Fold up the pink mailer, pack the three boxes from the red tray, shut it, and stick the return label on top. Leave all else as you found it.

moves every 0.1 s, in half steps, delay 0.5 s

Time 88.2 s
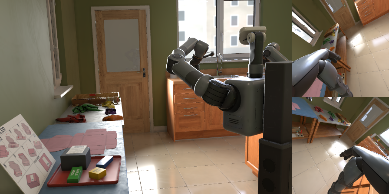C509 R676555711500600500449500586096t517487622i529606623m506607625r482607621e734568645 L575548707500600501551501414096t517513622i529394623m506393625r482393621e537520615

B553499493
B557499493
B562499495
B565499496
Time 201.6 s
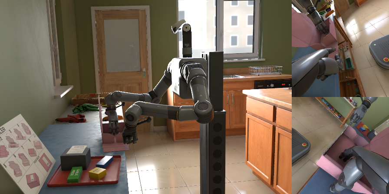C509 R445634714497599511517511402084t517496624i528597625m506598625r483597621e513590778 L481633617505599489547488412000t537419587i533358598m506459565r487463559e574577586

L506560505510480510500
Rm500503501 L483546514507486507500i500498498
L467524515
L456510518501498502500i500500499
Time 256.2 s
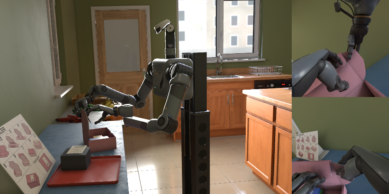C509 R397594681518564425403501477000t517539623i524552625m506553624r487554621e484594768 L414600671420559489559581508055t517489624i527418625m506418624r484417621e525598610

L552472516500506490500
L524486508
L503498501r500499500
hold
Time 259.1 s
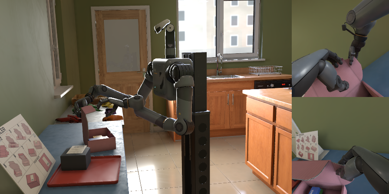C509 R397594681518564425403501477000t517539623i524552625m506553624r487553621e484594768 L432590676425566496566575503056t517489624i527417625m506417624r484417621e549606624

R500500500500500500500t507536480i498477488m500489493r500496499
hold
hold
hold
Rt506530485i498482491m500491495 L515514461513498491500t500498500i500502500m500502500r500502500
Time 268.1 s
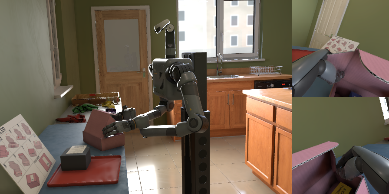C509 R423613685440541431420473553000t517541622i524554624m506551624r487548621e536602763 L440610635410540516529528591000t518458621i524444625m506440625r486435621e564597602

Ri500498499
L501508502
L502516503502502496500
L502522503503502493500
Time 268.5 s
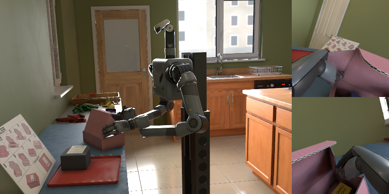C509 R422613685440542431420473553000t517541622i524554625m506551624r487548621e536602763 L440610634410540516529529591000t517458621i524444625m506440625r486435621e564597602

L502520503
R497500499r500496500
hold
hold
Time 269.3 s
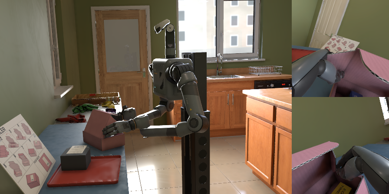C509 R423613685440541431420473553000t517541622i524553624m506551624r487549621e536602763 L440611635410541517530527591000t518458621i524444625m506440625r486435621e565597602

Lt501493497m500505498
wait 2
R501498502t501501500i500499500m500501500r500501500 L483510492500512490500
R503496508t500494501i501506501m500508501r499509501 L467508484499522484500
R503496512t500486502i501514501m500516502r499516501 L460504481498526482500
R505496514t500483501i501515500m500513500r498517500 L459502479498528482500m500503499r500502500e472468449
R505494514m500511499r499510499 L459500479498528482500e467462445
R503494512m500506499r499508499 L461498478495526482500e463460445
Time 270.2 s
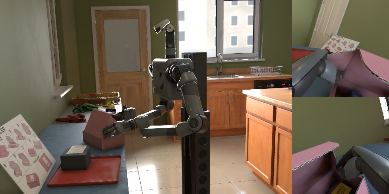C509 R423612686440541431420473553000t517541623i524554625m506552624r487548621e536602763 L438611634413544521535527590000t518457621i524444625m506440625r486435621e564596601

R503496512i500502500 L463496477495526482500e461456447
R505494514 L461494478496526483500t499492497i499508497m500501500r500502500e457448447
R505494514 L462492480496526483500
R506496513 L466492482494524485500
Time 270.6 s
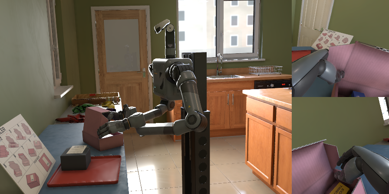C509 R424611688440541431420473553025t517526624i525568625m506566624r486565621e538600766 L431611631423553536554523581000t519458621i524444625m506442625r486437621e559590591

L479496487495516489500
R501498502 L494498495t499492497r500502499
hold
hold
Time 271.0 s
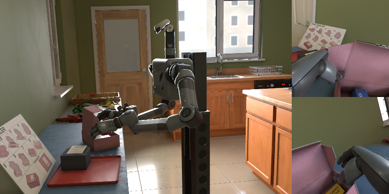C509 R425609691440542431420473553030t517523624i526570625m506570624r485570621e540599768 L424610627438562549571518568000t519458621i524444625m506442625r486438621e550579580

hold
hold
Rt500499500i500501500m500501500r500501500 Lt500496499i500504499m500501500
Lt500499500i500499500m500500501
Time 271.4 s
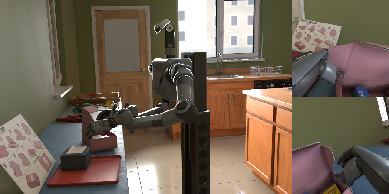C509 R426609692440542431420473553030t517523624i526570625m506570624r485570621e541599768 L421609626444565552577515563000t518458621i524444625m506441625r486440620e547574576

Rr500501500 Lt500501500m500499500r500499500
Lt500501500i500498500m500498500r500498500
Lt500502500i500498500m500497499r500497500
Lt500503500i500498500r500496500
Lt500511501i501491499m500492499r499491501
Lt499512502i501490500m500492500r499492501
Lt499511502m500494500r500495501
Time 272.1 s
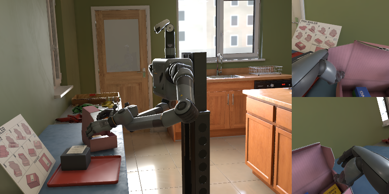C509 R426609692440542431420473553031t517523624i526571625m506571624r485571621e541599768 L421609625445565552576515563002t518459621i524442625m506440626r486439620e547574576

Li500497500m500498500r500499500
Lr500501500
Lt500502500
hold
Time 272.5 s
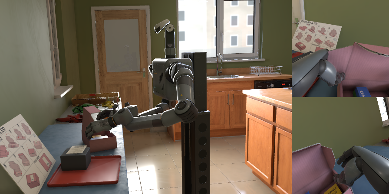C509 R426609692440542431420473553031t517523624i526571625m506571624r485571621e541599768 L421609625445566551576515563018t518468623i525434625m506433625r485431621e547574576

hold
R487486506501504494500 L503492498499496498500
R467462515506508484500e472514488 L509480492501492497500
R454444517510510476500e436520498 L514470485504488495500
R445436508514504471500e397520505 L518466483503486493500
R441434499513494469500e376514502 L516462484503486493500
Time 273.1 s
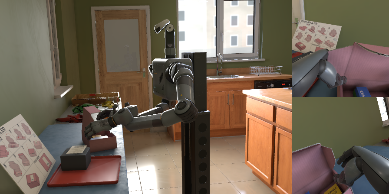C509 R426609692440542431420473553031t517523624i526571625m506571624r485571621e541599768 L421609626445566551576515563028t517475624i526431625m506431625r485431621e546574576

R448440487509482470500e374502504 L516462484503486493500
R463454482505478475500 L514468485503488493500
R482472488503486486500 L510482490
hold
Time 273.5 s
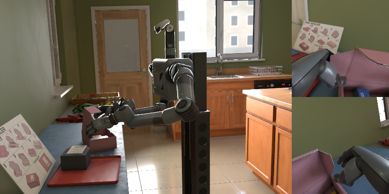C509 R416599695444554437419482556032t517523624i526571625m506571624r485571621e528602767 L424604623443567548572512569028t517475624i526431625m506431625r485431621e548570573

hold
hold
L498500501
hold
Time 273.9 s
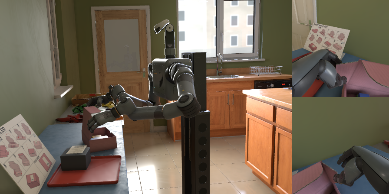C509 R409590692463565434411494544032t517523624i526571625m506571624r485571621e507602768 L427597620442568545566508575028t517475624i526431625m506431625r485431621e549565571

R501502502
hold
hold
hold
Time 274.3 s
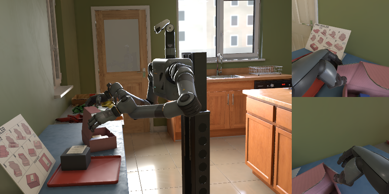C509 R409589692463565434411494544032t517523624i526571625m506571624r485571621e507602768 L427597620442568545566508574028t517475624i526431625m506431625r485431621e549565571

R497512492499500503500 L498500501499500503500
R494524485499500506500 L498500504499502503500
R491528480497502507500 L496500505499504503500
R490526478 L496500505498504504500
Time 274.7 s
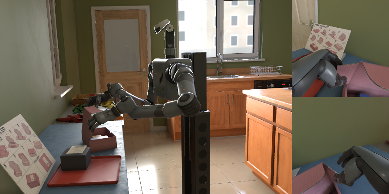C509 R409590692463565434411494544032t517523624i526571625m506571624r485571621e507602768 L427597620442568545566508574028t517475624i526431625m506431625r485431621e549565571

R487524477 L496500505498504504500
R488520479 L496502505
R494512487 L498502504498502501500
L501500502
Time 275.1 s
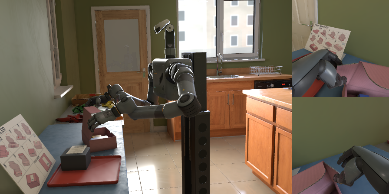C509 R408593690461564434411492545032t517523624i526571625m506571624r485571621e509603766 L427597620441567545567509574028t517475624i526431625m506431625r485431621e549566571

R500500500
hold
hold
Le509524513
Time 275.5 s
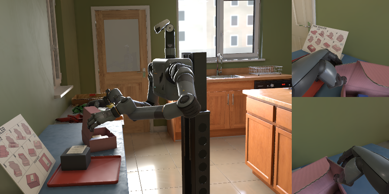C509 R406598686460563433411491545032t517523624i526571625m506571624r485571621e508604763 L426597621441567546568511572028t517475624i526431625m506431625r485431621e549567572

L498500501e518552529
Le521564541
Le521566549
Le520566554
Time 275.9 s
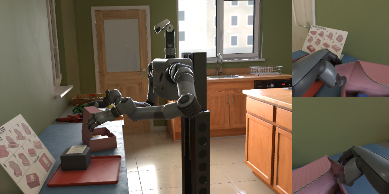C509 R405598685460563433411491545032t517523624i526571625m506571624r485571621e508604763 L426597622441567545569512572028t517475624i526431625m506431625r485431621e549567572

L501500502e517566561
Le513562566
Le510552564
hold
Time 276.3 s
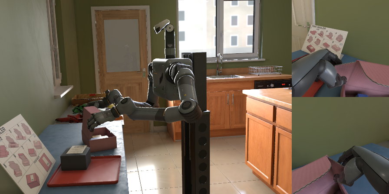C509 R405598685460563433411491545032t517523624i526571625m506571624r485571621e508604763 L426597621441567546569512572028t517475624i526431625m506431625r485431621e553579580

hold
hold
Rt500503500i500497500m500498500r500498500 Lt500498500i500502500m500503500r500502500
Rt500506500i499495500m500496500r500495500 Lt500495500i500505500m500506500r500505500
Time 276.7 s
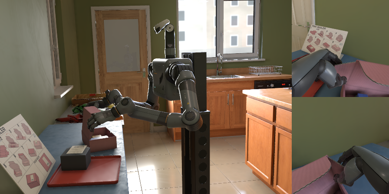C509 R405598685460563433411491545032t517523624i526571625m506571624r485571621e508604763 L426597621441567546569512572028t517475624i526431625m506431625r485431621e556592593

Ri499495500m500496500 Lt500495500
Rt500505500i499494500m500495500r500495500 Lt500495500i500505500m500506500r500505500
Rt500504500i499494500m500496500r500495500 Lt500496500i500505500m500506500r500505500
Rt500504500i499494500m500495500r500495500 Lt500496500i500505500m500506500r500505500
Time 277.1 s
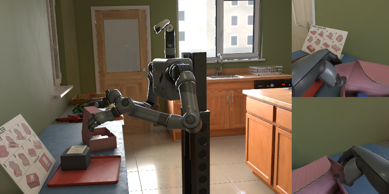C509 R405598685460563433411491545031t517523624i526571625m506571624r485571621e508604763 L426597621441567545569512572028t517475624i526431625m506431625r485431621e556593594

Rt500504500i499494500m500495500r500495500 Lt500496500i500505500m500506500r500505500
Rt500504500i499494500m500495500r500495500 Lt500495500i500505500m500506500r501506500
Rt500505500i499494500m500495500r500495500 Lt500495500i499505500m500506500r501506500
Rt500505500i499494499m500495500r500495500 Lt500499500i499506500r500500499
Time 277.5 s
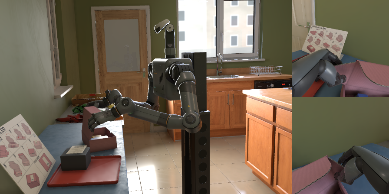C509 R405598685460563433411491545019t517529624i525564625m506566624r486565621e508604763 L426597621441567545569512572015t517470624i525437625m506438625r486436621e556593594

Rt500505500m500495500r500495500 Lt500495498i500503499m500502498r500502499
Rt500500499i500498499m500495500r500495500 Lt502482493i499508496m500505496r500503499
Rt500502499m500499500r500495500 Lt504471487i499513493m500509495r500504499
Rt501513496i499492497m500499499r500495500 Lt505468485i499514493m500511495r500505498
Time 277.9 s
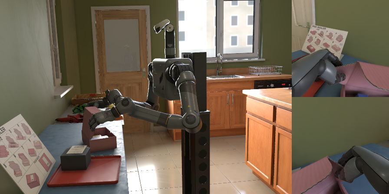C509 R405598685460563433411491545007t517534624i524556625m506560624r486559621e508604763 L426597621441567545569512572004t517465624i524443625m506445625r486442622e556593594

Rt503525490i499485494m500496497 Lr500506498
Rt504533484i498480490m500492495r500494497
Ri498479490m500493496r501493496 L499500498502498499500
L503500501503486498500
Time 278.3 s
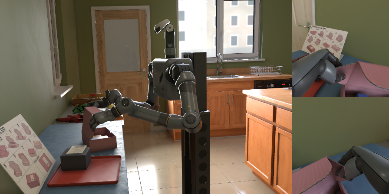C509 R405598686460563433411491545001t517536624i524554625m506554625r487553621e508604763 L426597622441567545569512572000t517463623i524449623m506446625r487443621e556593594

R503500501501502497500r500494497 L506500505507472495500
L508500509507464493500
R503502501501502497500 L510500510507462493500
R503502501501502497500 L509500513505462497500
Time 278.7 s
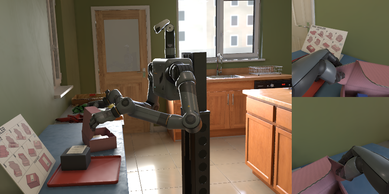C509 R405598685460563433411491545000t517539623i524553625m506553623r487550621e508604763 L426597622441567545569512572000t516462623i524449623m506447625r487444621e556593594

R503502501501502497500 L510500515503462498500i499512494m500511494r501507497
R503502501502502496500 L511502519503466501500
R504502499 L510502525501470502500e482516541
R503502498501502497500 L511504531501480502500
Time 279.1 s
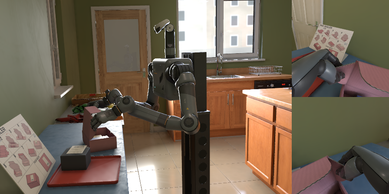C509 R406598685460563434412492546000t517539623i524553625m506552623r487550621e508604762 L427597622435567535553507585000t516462623i524450623m506447625r487444621e553599605

R503504498499502496500 L509504535501492502500
L504504527500498500500i499515493
hold
R501504497502498499500 Lt505472486i499517492r500502499
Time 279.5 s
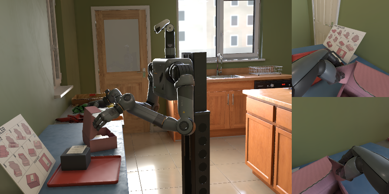C509 R406598685460565435412493548000t517539623i524553625m506553623r487550621e508604761 L429598625428567519529504596000t516462623i524449623m506447625r487444621e550604616

hold
Rt504528487i498481491m500495498 Lt504474487i499514493r500501500
Rt503524490i499483493m500497499r500496498 Lt503478490i499512495m500509496
R502504496t503521491i499485493 L496502508t503481492i499510496m500508496r500500501
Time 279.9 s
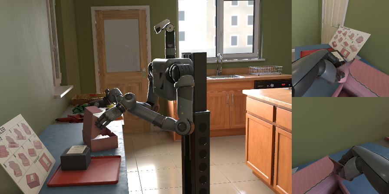C509 R407598685460565436413495549000t517539623i524554625m506552623r487550621e508604760 L432598629426566512521505598000t517460623i524447624m506447625r487448620e549605619

R508506494498500501500t502519492i499486494m500498499 L500504517501502502500t502483493i499509496m500507496
R517508493t502518493 L505506525499502503500t502484494i499509496r500501500
R522510493498500504500t501516494i499486495r500497499 L507506532498502504500t502486495i499509497m500506497r500502499
R523510487497500507500t501515494i499486495m500498499r500498499 L505508533497502507500t501487495i499509497
R522512483497500507500 L502510535497502507500m500505498
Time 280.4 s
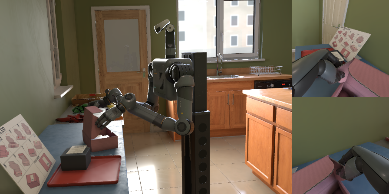C509 R407598686460565436413494549000t517539623i524554625m506553624r487550621e508604761 L432598629426566512521505598000t517461623i524446624m506447625r487448620e549605619

R521514481496498505500t500513495m500499499 L498512536497504507500t500488495
R515512480r500501501 L494510531499506506500t499489496m500506497
R509510482498494501500t500514495i499483494m500497499e499498506 Lt499487495
hold
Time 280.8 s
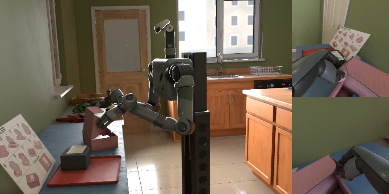C509 R410599685457563436414492551000t518540623i524557626m506553624r487547620e513605761 L433599633424564510519507598000t518461623i524444625m506447625r487449620e551605621

Rm500496498r500499500 Lt499488495i499515495
Rt499511496i499482494 Lt498490496i499514495m500507496r500499500
Rt499509497i499484495m500497499 Lt498493497i499513496m500507497
Rt499507497 Lt498494498i499512497m500506497r500499501
